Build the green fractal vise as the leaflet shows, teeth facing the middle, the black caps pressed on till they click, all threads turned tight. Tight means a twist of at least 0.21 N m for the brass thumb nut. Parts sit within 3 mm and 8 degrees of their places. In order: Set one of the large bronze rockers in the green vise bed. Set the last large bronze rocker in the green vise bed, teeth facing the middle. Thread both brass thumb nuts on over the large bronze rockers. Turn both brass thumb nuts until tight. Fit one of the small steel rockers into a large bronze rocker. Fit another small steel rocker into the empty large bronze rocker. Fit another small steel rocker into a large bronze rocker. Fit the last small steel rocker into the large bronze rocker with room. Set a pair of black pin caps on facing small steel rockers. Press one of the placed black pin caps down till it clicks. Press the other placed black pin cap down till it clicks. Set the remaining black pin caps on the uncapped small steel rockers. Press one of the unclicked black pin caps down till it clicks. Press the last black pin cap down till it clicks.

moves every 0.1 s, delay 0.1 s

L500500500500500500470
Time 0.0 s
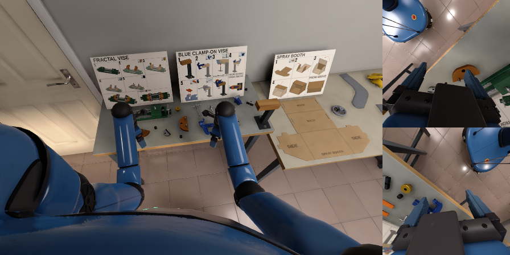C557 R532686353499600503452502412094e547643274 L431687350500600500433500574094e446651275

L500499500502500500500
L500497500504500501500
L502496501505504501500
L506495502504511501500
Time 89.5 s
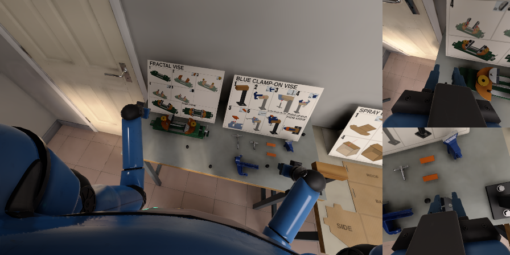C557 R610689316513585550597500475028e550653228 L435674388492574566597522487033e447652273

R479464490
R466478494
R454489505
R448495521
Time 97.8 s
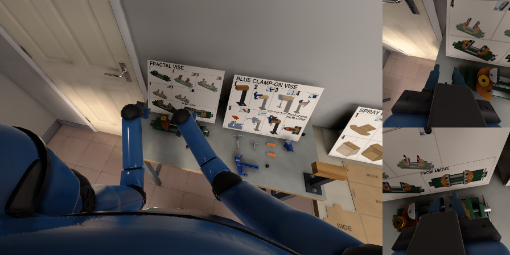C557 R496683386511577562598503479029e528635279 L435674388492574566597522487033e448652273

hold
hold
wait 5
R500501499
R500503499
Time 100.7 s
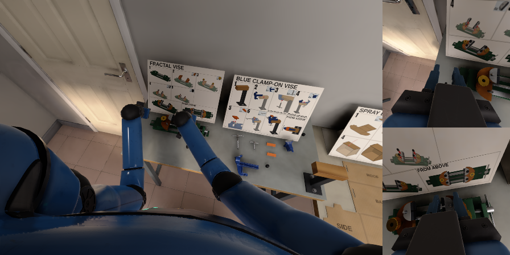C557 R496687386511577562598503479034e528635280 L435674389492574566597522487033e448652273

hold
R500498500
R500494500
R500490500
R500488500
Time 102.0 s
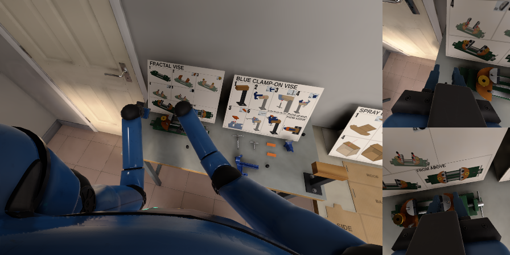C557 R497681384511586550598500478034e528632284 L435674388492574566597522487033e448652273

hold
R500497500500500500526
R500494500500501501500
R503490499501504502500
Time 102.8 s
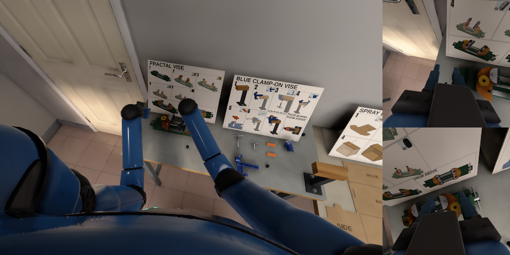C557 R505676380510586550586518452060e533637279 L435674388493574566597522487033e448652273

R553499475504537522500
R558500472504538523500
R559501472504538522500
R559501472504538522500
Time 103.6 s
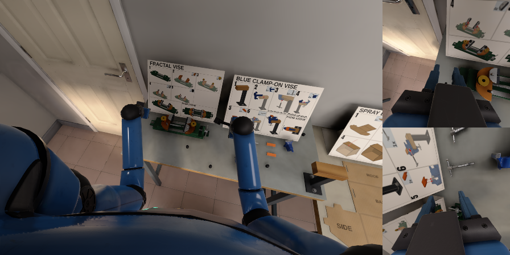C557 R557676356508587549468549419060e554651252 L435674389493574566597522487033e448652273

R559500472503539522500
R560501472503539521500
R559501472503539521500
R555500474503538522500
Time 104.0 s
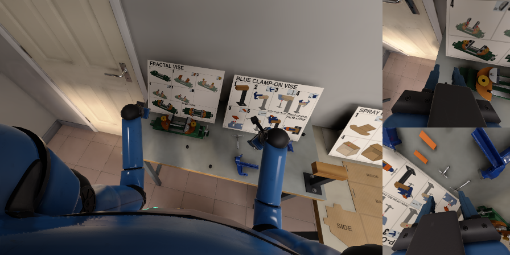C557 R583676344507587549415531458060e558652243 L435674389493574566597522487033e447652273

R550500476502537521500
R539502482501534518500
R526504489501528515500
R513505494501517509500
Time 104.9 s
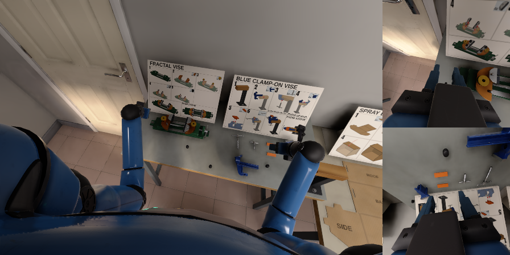C557 R602678335507587548401500513060e560653241 L435674389492574566597522487033e448652273

B501498504
B504492517
R500500500 B509483535
B513476550
B515472559
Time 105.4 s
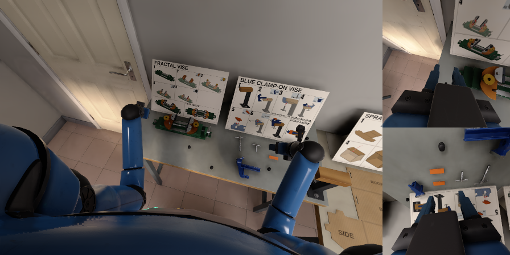C557 R603677335507587548401501513060e563653244 L435674389493574567597521487033e450652273

B516470562
B515471559
B513476551
B509483538
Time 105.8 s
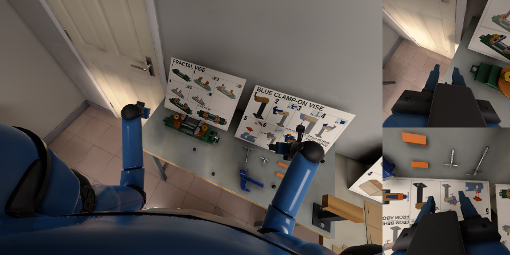C557 R601678335506587548401500513060e560653243 L434674388492574566597522487033e447652272

B505491521
R497498499500500500500
hold
hold
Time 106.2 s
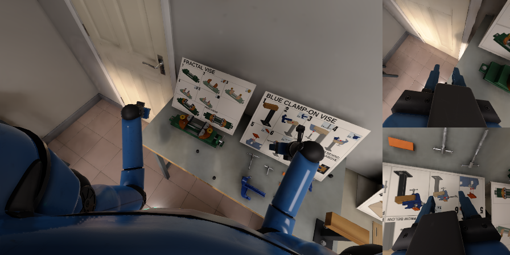C557 R602678334506588548401500513060e560653241 L434674388492574566597522487033e447652272

hold
hold
hold
hold
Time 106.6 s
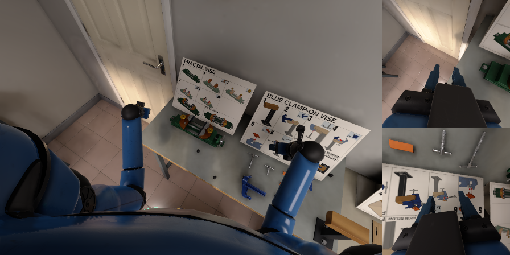C557 R602678335506587548401500513060e560653241 L435674389492574566597522487033e448652273

hold
hold
R501499499
R506498498
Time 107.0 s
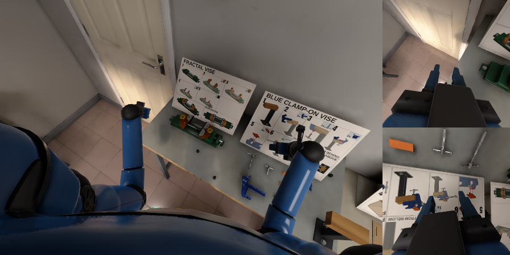C557 R602678335506587548401500513060e560653241 L435674389492574566597522487033e448652273

R515496495499501500500
R525494491
R536491486499501500500
R546488482499502500500
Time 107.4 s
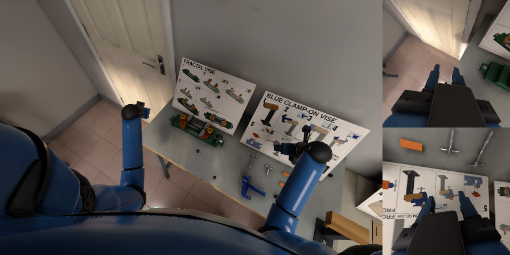C557 R610676332507588547401500514060e564652244 L435674389492574566597522487033e448652273

R552486480
R554485479499501500500
R555485478499502500500
R555485479499502500500
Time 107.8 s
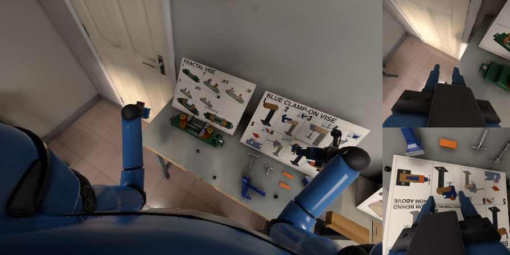C557 R634669323507588546401500516060e575649249 L435674389493574566597522487033e448652273

R555486479499501500500
R556487479499501500500
R556490481499502500500
R557494483499502500500
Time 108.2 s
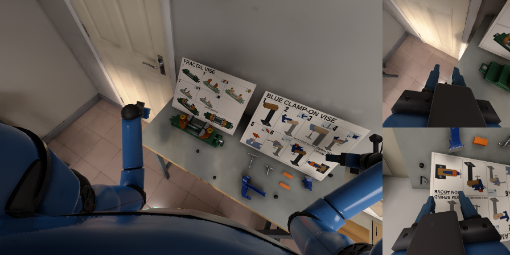C557 R659664314508589545402499518060e592643252 L435674389493574566597522487033e448652273

R556505488499502500500
R552518495
R537534506499502499500
R520547517498502499500
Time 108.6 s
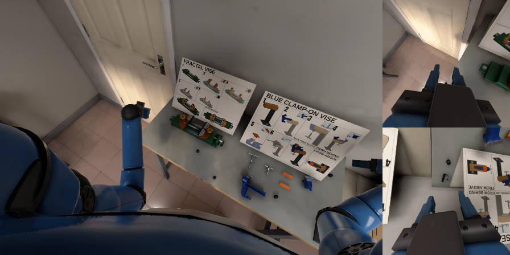C557 R682668310508589544402499520060e607633254 L434674389493574567597522487033e447652273

R504552524
R495548525499502499500
R492539521
R493528516500502499500
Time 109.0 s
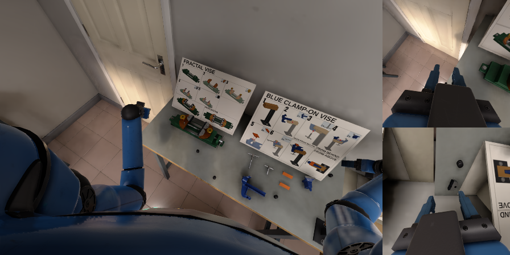C557 R684690319509591542403499523060e608631259 L435674388492574566597522487033e447652273

R495517510
R497508505
hold
hold
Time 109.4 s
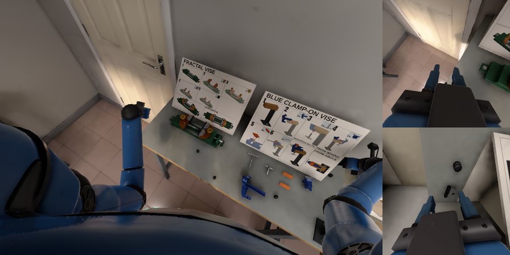C557 R683696323510590542403500524060e607630261 L435674389492574566597522487033e447652273

R499500500499500500500
hold
hold
hold
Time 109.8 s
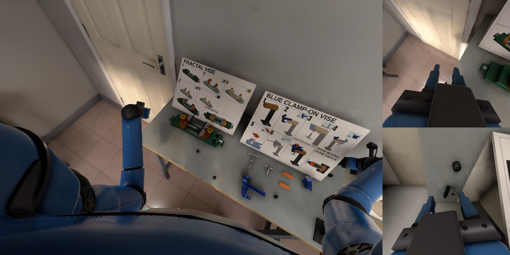C557 R683696323510591541403500524060e607630261 L435674389492574566597522487033e447652273

hold
R500501500
R500503502
R500506505
R501509506
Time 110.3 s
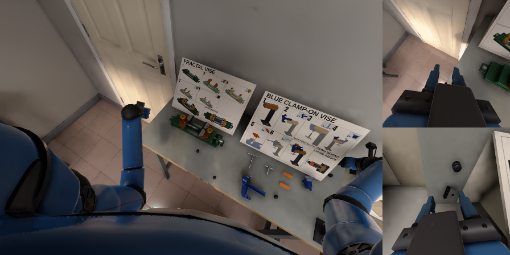C557 R683698324510591541403500524060e608629262 L435674389492574566597522487033e448652273

R501510506501499500500
R501509505
R501507503500500500500
R501503502
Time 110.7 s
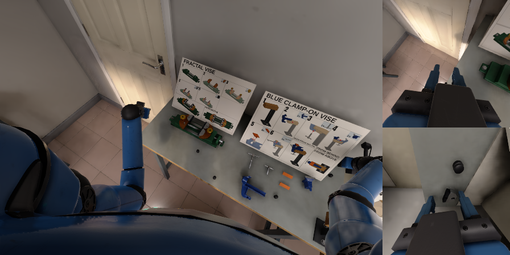C557 R683702326510590541403500523060e611626264 L435674389492574566597522487033e447652273

hold
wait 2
R500500499500500500460
R500500499500500500460
R500500500500500500460
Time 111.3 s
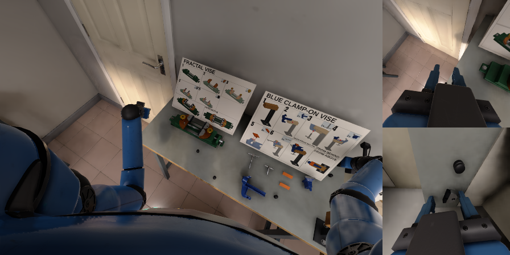C557 R683702326510591541403500523060e611626264 L435674389492574566597522487033e447652273

hold
R500499500500500500460
R500500500500500500490
R500500500500500500490
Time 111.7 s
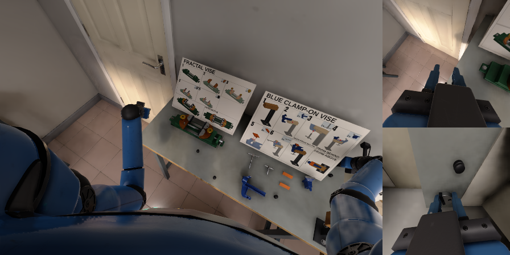C557 R683702326510590541403500523029e611626264 L435674389492574566597522487033e448652273

R500500500500500500490
R500500500500500500490
hold
hold
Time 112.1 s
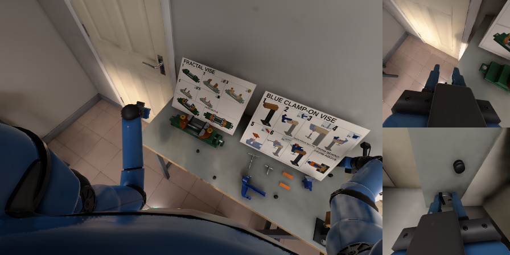C557 R683702327510590542403500523029e611626264 L435674389492574566597522487033e448652273

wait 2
R500499499
R501496497
R503489494
R504481490
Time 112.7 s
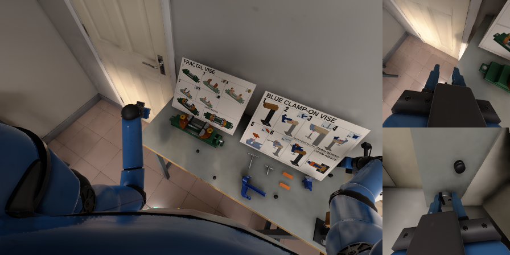C557 R684700325510591541403500523029e610627263 L434674388492574566597522487033e447652273

R505470484
R505461479
R502453475500499499500
R494449473499494498500
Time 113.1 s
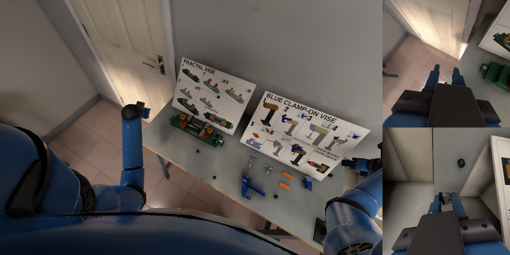C557 R686684316511590541403501523029e607632257 L434674389492574566597522487033e447652273

R478451475498481492500
R463457479496467485500
R449469487494458480500
R440481496494453478500
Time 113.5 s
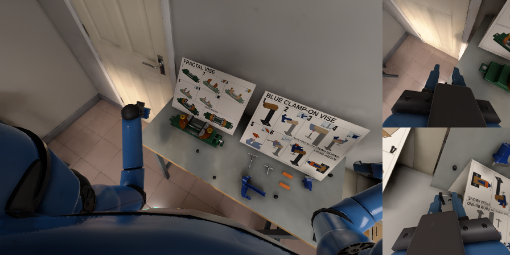C557 R671665307512591541405522479029e596641252 L434674389492574566597522487033e447652273

R436490502493450478500
R436495506492449478500
R436500510493449477500
R436502512493450477500
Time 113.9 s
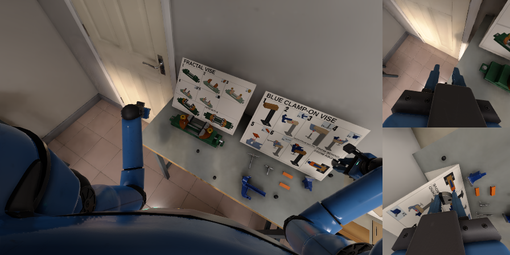C557 R643663309513591540457542420029e577649247 L435674389492574566597522487033e448652273

R436503514492450478500
R436504516492450478500
R436506517492449478500
R437506518492450478500
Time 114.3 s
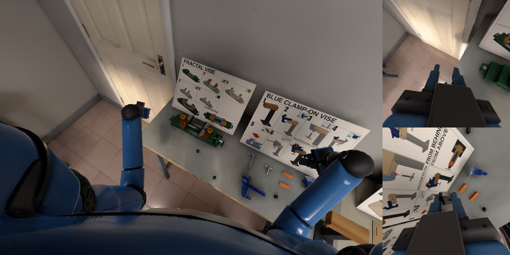C557 R615664315515591539539531413029e562653241 L435674389492574566597522487033e448652273

R438506519492450478500
R438507520492450478500
R439507521491450478500
R439506522491450478500
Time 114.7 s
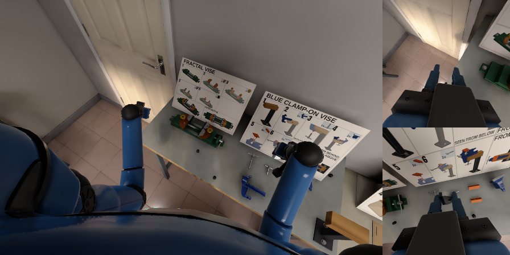C557 R588667324517591539594498465029e556653235 L435674389492574566597522487033e448652273

R439507523491450479500
R439507524490450479500
R440507525490450479500
R440507526490450479500
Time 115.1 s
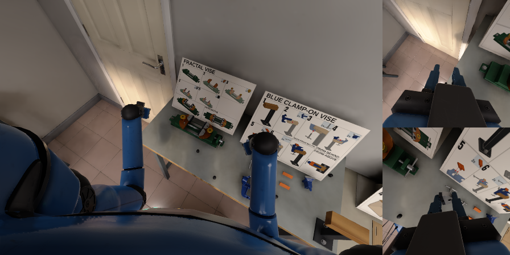C557 R561670334518591538585467540029e554653241 L435674389492574566597522487033e447652273

R441506527490451479500
R441506527490451479500
R441506528490450479500
R442506529489450479500
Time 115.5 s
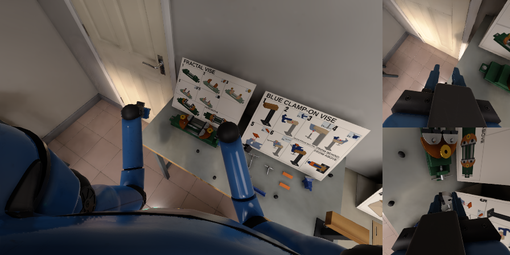C557 R535673346520591538520459589029e547650254 L435674389492574566597522487033e448652273

R443507531489451479500
R444507532489451479500
R445507533489451480500
R447507533489454481500
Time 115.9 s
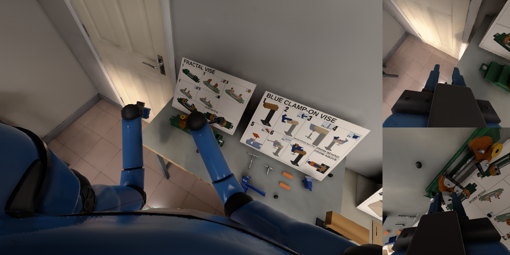C557 R510677360521590537442481579029e534643270 L435674388492574566597522487033e448652273

R454508531491464486500
R462508528494477491500
R473509522498488496500
R484508516
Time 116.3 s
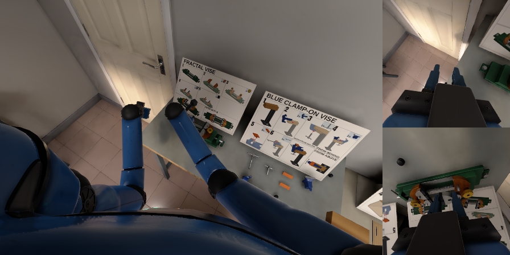C557 R493681372522590536414500552029e523631282 L435674388492574566597522487033e448652273

R493506509
R497503504
hold
hold
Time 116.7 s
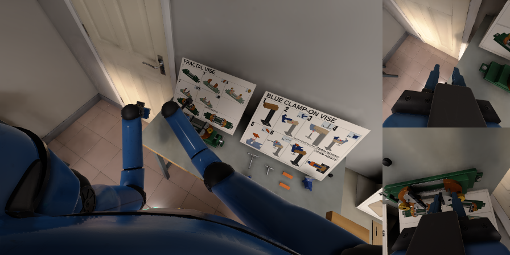C557 R491683374521590537414499551029e521628285 L435674389492574566597522487033e447652273

hold
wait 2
R501499500
hold
hold
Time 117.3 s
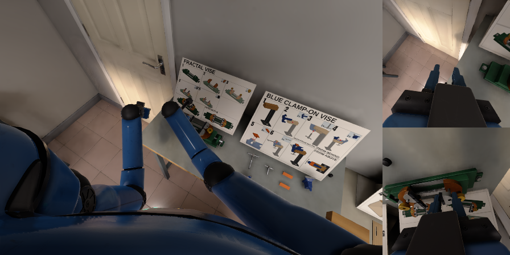C557 R491683374521590537414499551029e521628285 L435674389492574566597522487033e448652273

hold
R499499500
R499499501
R499500501
R500503500
R500507500
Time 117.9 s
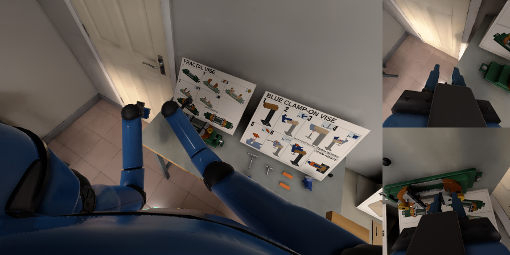C557 R491683375521590537414499551029e521628285 L435674389492574566597522487033e448652273

R500510500
R501510500
R501509500
R500506500
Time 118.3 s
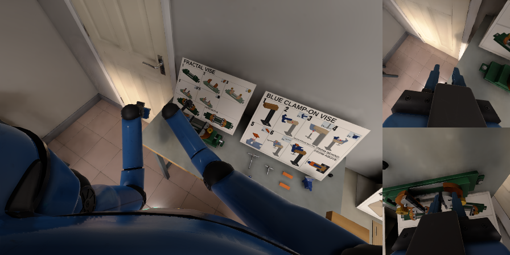C557 R491687375521590537414499551029e521628286 L435674389492574566597522487033e448652273

hold
R500500500
hold
hold
R501500500500500500510 L500500500500500500496
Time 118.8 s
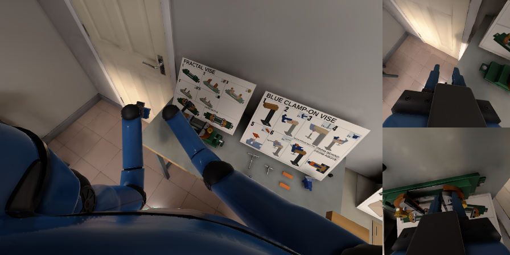C557 R491689375521590537414499551029e521627286 L435674389492574566597522487033e448652273

R501500500500500500505
hold
hold
hold
hold
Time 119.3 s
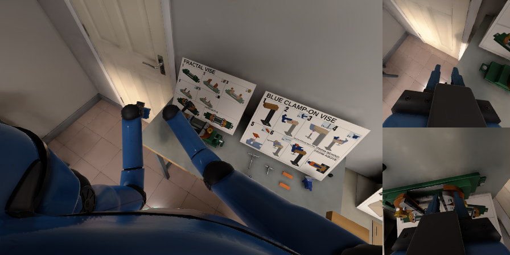C557 R491689375521590537414499551034e521627286 L435674389492574566597522487029e447652273

R499497499 L500498500
R499494499 L500497499
R500483500 L502496498
R501468500 L506495496499502499500
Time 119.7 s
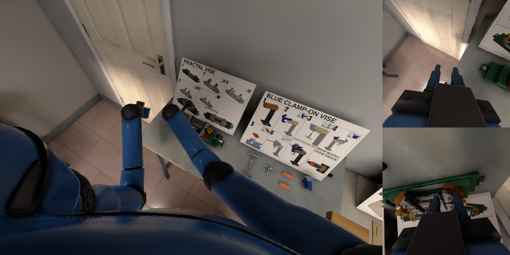C557 R491685375521590537414499551034e521628285 L435673388492574566597522487029e448652273

R504455499502505502500 L516496490498504498500
R509446496504514507500 L528498482498505498500
R521449491506524513500 L540499474497507497500
R536459486508534518500 L550499468497508496500
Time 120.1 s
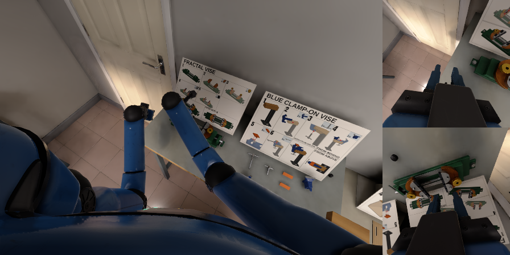C557 R495663373519590538427487567034e524630284 L447672381500577564596518478029e449652267

R549474482509541522500 L555499465497507496500
R558487479509543524500 L557500464497507496500
R562497477508543524500 L557500464498508496500
R563500476507543524500 L557500464498508496500
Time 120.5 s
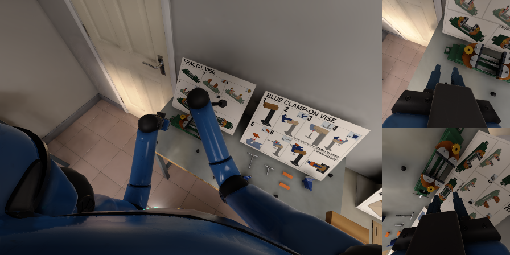C557 R519656364511591541489460591034e538641275 L471672365512579561594511467029e449653256

R563501476506543524500 L557503464498508496500
R562501477505543524500 L556508465498508496500
R562501477504543525500 L553518467498508495500
R562500476503543525500 L548532470498508495500
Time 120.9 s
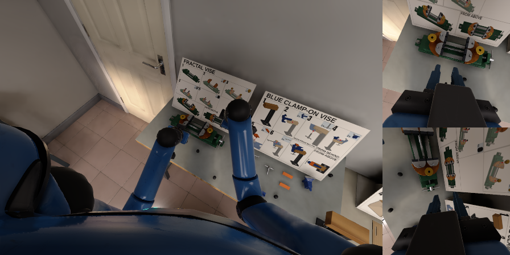C557 R547656354504590543561463570034e551648263 L496676350523579556590505456029e446653250

R562500476503543525500 L538540476499507496500
R562501477502542526500 L524541485499505497500
R562501477501541526500 L513533492499504497500
R561500477500541526500 L505520496
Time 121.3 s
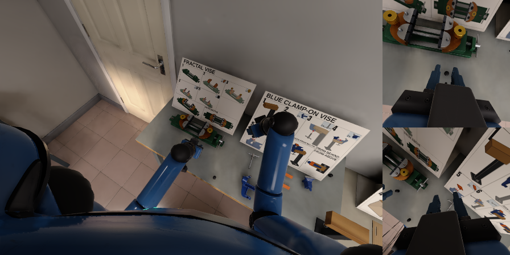C557 R575656343496589546599496515034e560650254 L508693343531579553586500449029e443653247

R561500477499542526500 L501510499
R562499477499541526500
R562499477498541527500
R562500477497541527500
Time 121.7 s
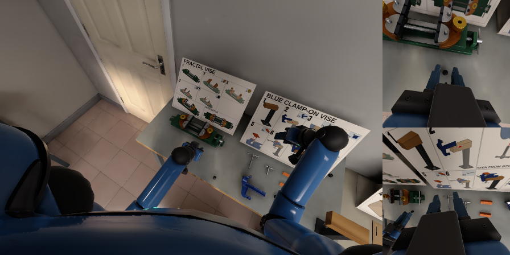C557 R602656333490587549582536455034e569650251 L508695342532579553586500448029e443652247

R562500477497540527500
R562500476496540527500
R562500476495540527500
R561500477494540528500
